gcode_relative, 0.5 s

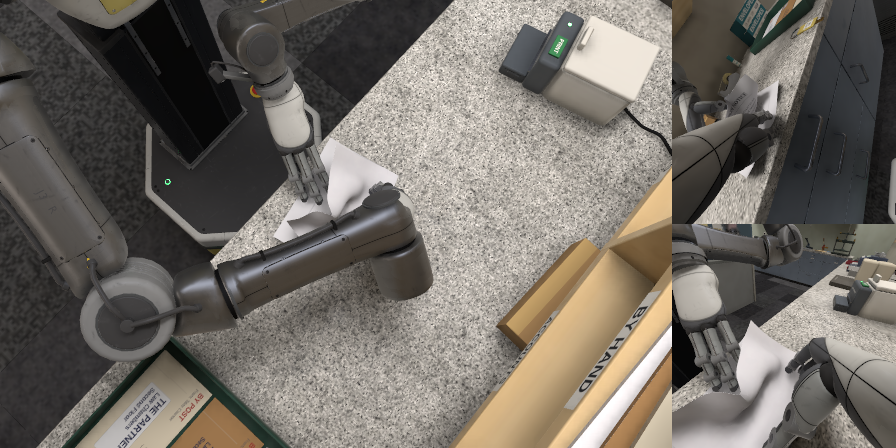R 497 -31 23, -38 -21 -90, -20 97 -14, 68, tips 9 -10 133, 16 103 136, 7 47 80, -11 43 72. L 323 6 -3, 8 27 -96, -81 57 10, 41, tips 30 -105 101, 29 -156 103, 5 -167 107, -19 -156 105. Camera 623 -233 953, -15 17 -97, 75 66 -1

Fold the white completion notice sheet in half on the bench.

T1 G91 G1 X1.8 Y-1.4 Z-7.6 A5.4 B2.3 C0.7 S68.2
T1 M100 (index) 1.0 -0.1 -0.2
T2 G91 G1 X0.0 Y0.0 Z0.0 A0.0 B0.0 C0.0 S39.4
T2 M100 (index) 0.3 0.9 1.6
T2 M100 (middle) -1.0 1.5 2.9
